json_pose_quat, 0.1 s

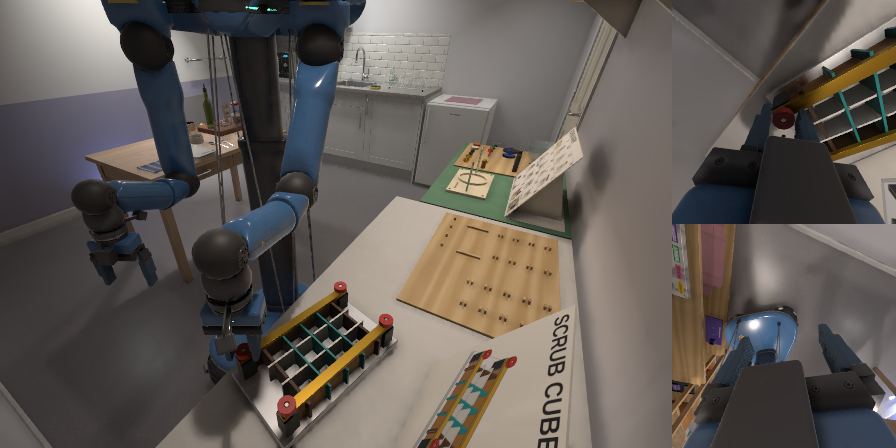R 396 -237 880, 0 0 -100, 0 -100 0, 94. L 603 101 901, 0 0 -100, -3 100 0, 36. Base. Camera 959 274 1400, -85 -1 -53, -2 100 1
{"right": {"position": [0.396, -0.237, 0.880], "rotation": [0.000, 1.000, 0.000, 0.002], "gripper": 0.094}, "left": {"position": [0.603, 0.101, 0.901], "rotation": [0.001, -0.016, 1.000, 0.000], "gripper": 0.036}, "base": [0.000, 0.000, 0.000]}

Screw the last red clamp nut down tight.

{"left": {"rotation": [0.001, -0.116, 0.993, 0.001], "gripper": 0.043}}
